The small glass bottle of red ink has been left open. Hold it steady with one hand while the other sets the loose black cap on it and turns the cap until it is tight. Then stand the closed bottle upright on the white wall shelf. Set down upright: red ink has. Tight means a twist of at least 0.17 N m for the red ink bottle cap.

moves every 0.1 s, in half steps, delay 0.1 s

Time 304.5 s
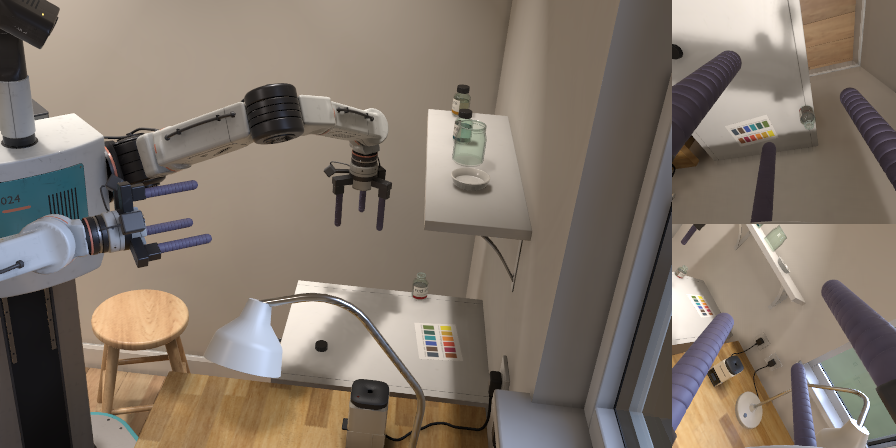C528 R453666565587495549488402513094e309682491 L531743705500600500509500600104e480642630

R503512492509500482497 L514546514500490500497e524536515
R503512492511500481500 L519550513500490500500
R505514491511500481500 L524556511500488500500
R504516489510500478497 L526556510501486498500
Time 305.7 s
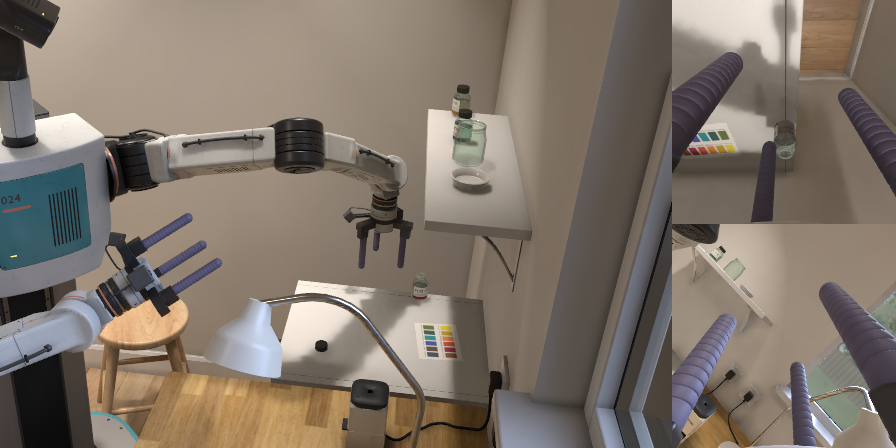C528 R456674559580459544456410495089e314720498 L545772709500600500489500599101e491662640

hold
hold
hold
R494496500 L496494501
hold
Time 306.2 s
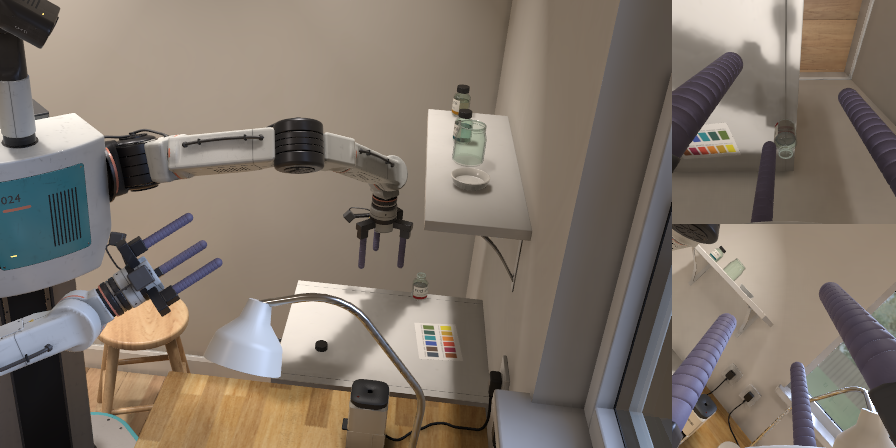C528 R456674559580459544456410495089e314720498 L545772709500600500489500599101e491662640

R495496502 L497496501
hold
hold
L507500498500498500497
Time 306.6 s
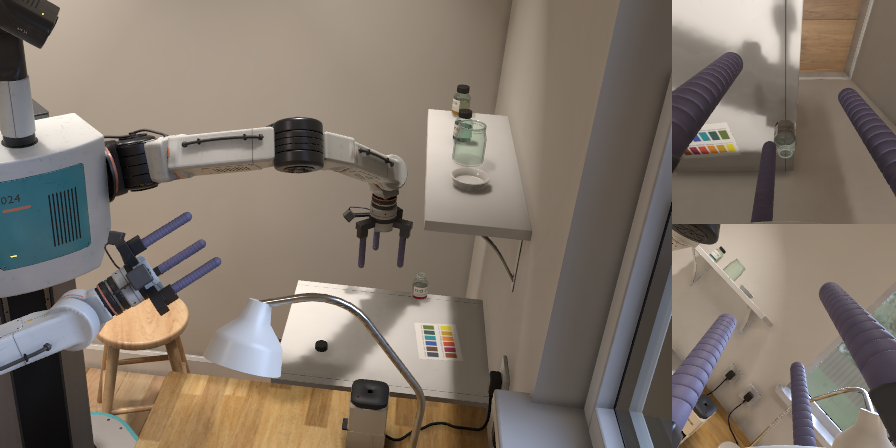C528 R455674560580459544456410495089e314720498 L545771709500600500489500599101e491662640

L522502497500498500491
L544506495
L562510493500500500486
L573512492
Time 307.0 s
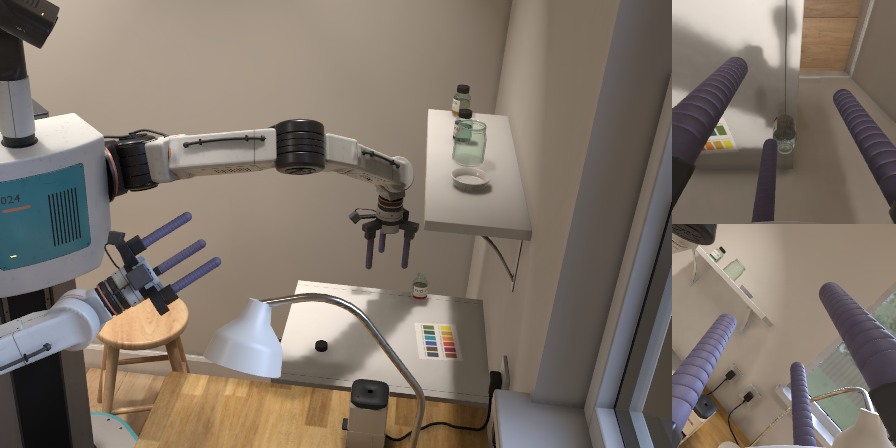C528 R455674560580459544456410495089e314720498 L552773708500600500488500599087e493666645

L579512493498500499492e514552543
L575524493
L564540493501500498495
L544552495
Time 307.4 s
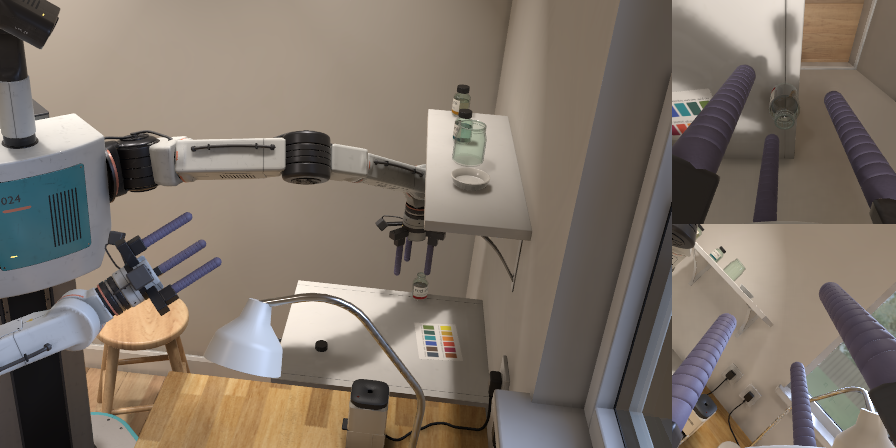C528 R455674560580459544456410495089e314720498 L569778707499600500488500599071e496679656

L520560497499500497500
L504554499
L497536501
L498516499
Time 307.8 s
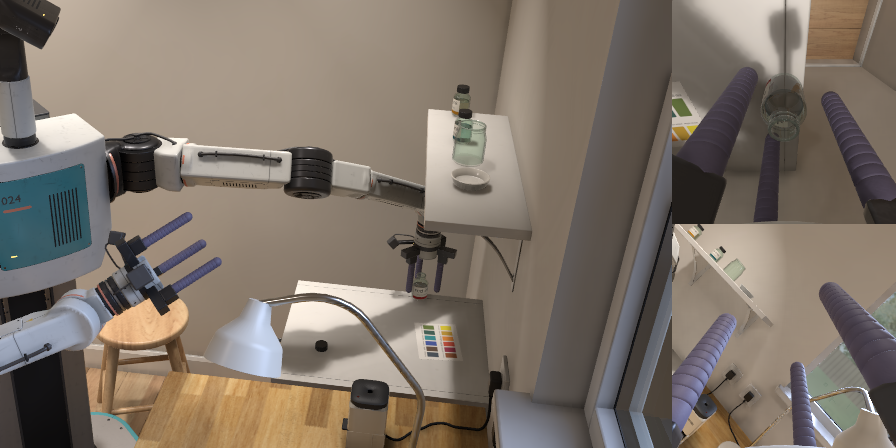C528 R455674560580459544456410495089e314720498 L574791706499600500488500599070e496688661

L496504499500500500497
hold
L497496501501500498460
R497498501 L497496501501500498460
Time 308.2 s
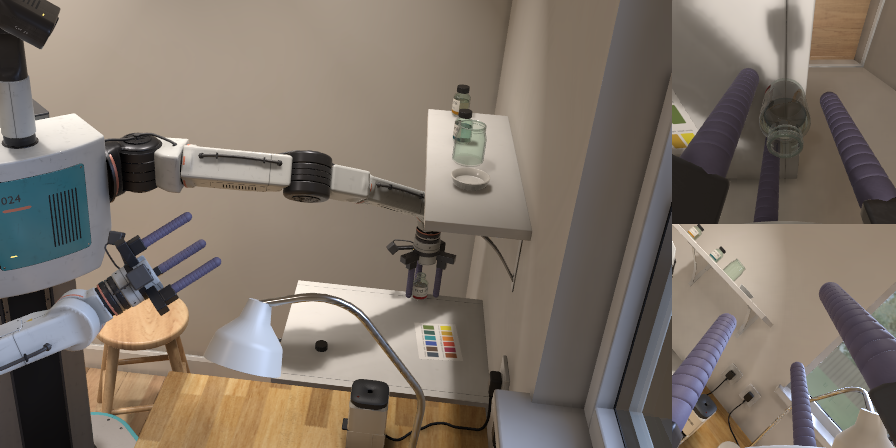C528 R455674560580459544456410495089e314720498 L574792706499600500488500599062e496689661

L496496499500500500460
L496496501500500500490
L497496501498500499490
L498490499498500499490
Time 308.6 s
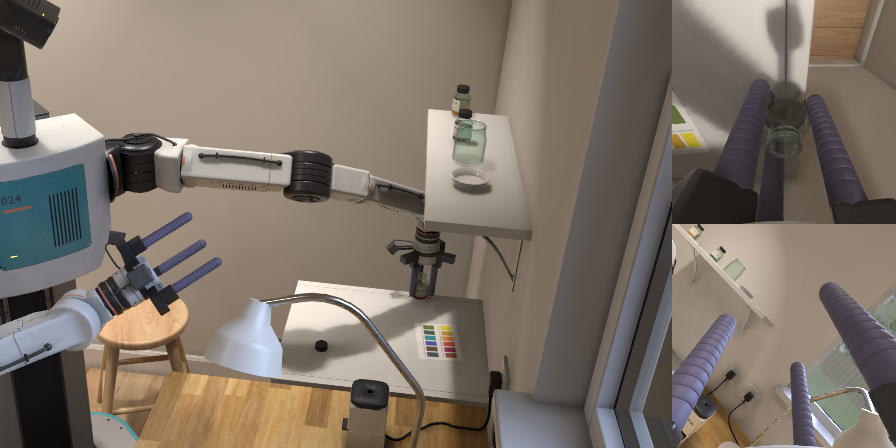C528 R455674560580459544456410495089e314720498 L574792706500600500488500599042e496689661

L497482501
L492466499502500501490e501486485
Re504496499 L484450498502500501490e499468472
L468446495500500500490e495450460
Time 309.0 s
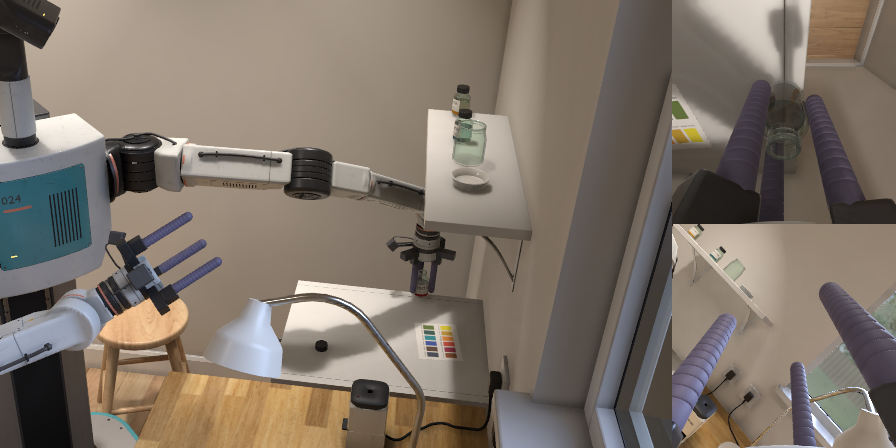C528 R456674560580459544456410495089e314720498 L574789706500600500488500599040e496686660

L447456494e491446448
L433466493
L422472493
L418476491
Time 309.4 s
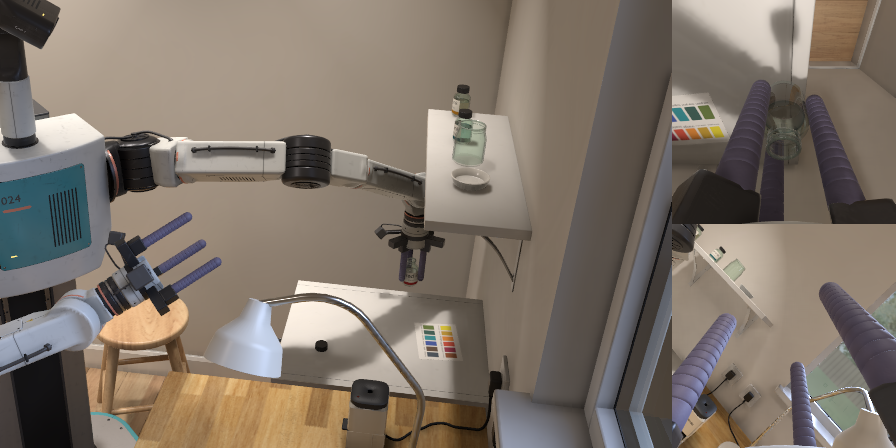C528 R455674559580459544456410495089e314720498 L562779704500600500488500599040e493670646

L424478492e485466454
L434482493
L455488496
L471492498
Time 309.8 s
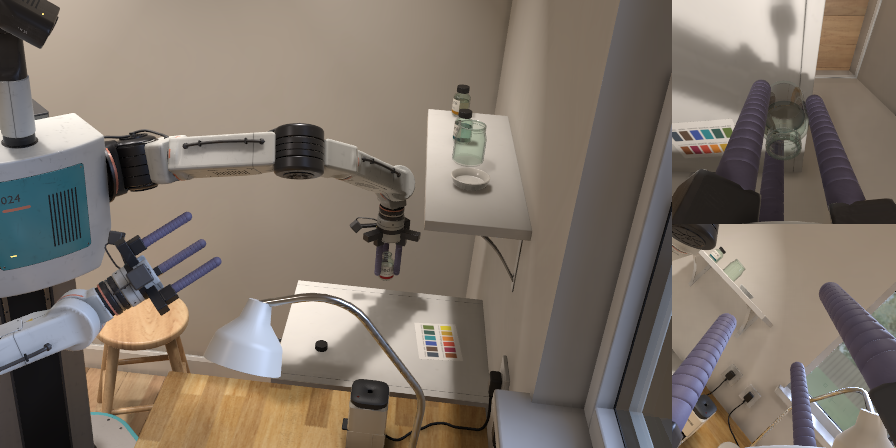C528 R455674560580459544456410495089e314720498 L548775703500600500488500599040e491664638

hold
hold
hold
hold
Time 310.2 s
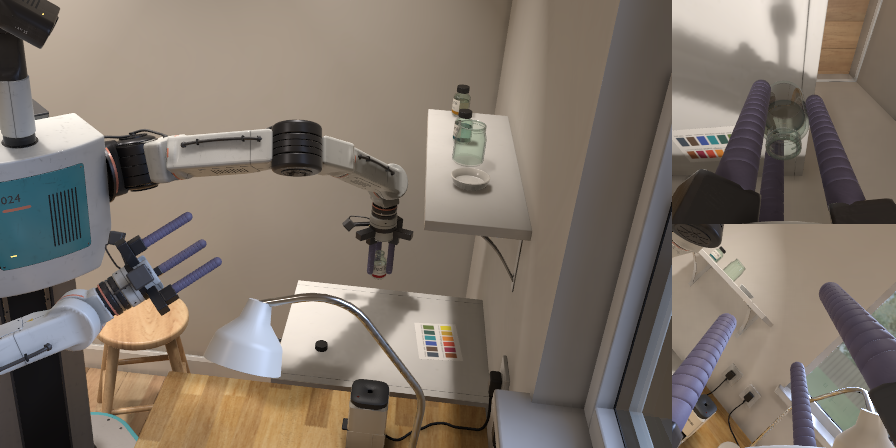C528 R456674560580459544456410495089e314720498 L545775702499600500488500599040e490662637

R496500499502500494500 L487490495
R498504495503500491497 L476482491501498498500
R498512489508500484500 L459470483501494498500
R499516485513500477500 L444458473500492500500e473464456
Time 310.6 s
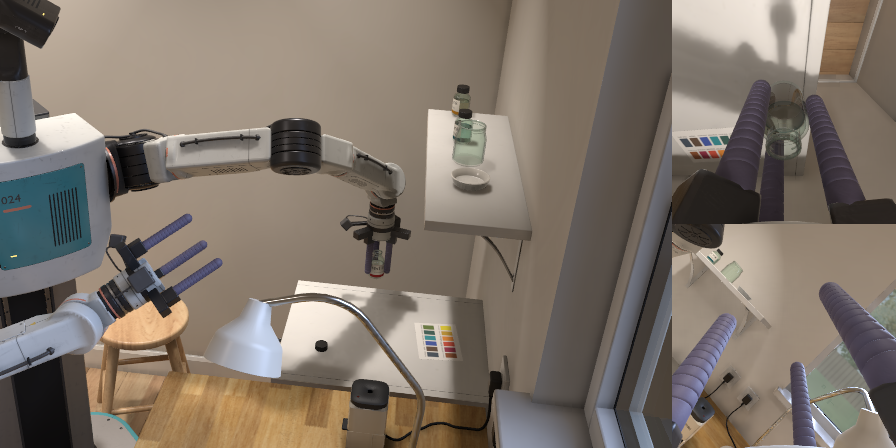C528 R456675559578454543452413493086e315723500 L541773701500600500487500599040e487658633

R499520480517502472500 L433448463499490502500e463458444
R497522478518502468500 L430440451499488502500e452452438
R497524478517500466500 L437438439499488502500e444452433
R496526477517500466496 L449438430499488502500e437454433
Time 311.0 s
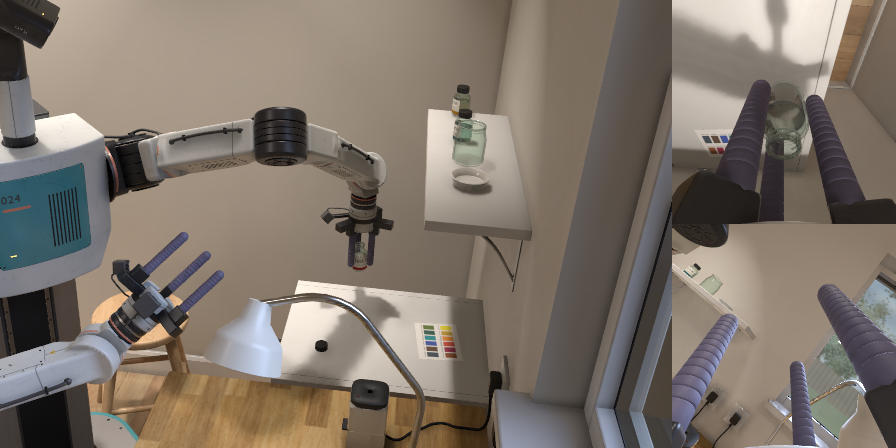C528 R456679555568436537437424485086e319733505 L529763693501600500480500598040e480650623

R496526477518500468500 L463440421499488502500e434460436
R494526476518500468500 L473440416499490502500e433466439
R492526476519500466500 L481442412499490502500e431472443
R490528475519502466496 L488444410499488502500e432476448
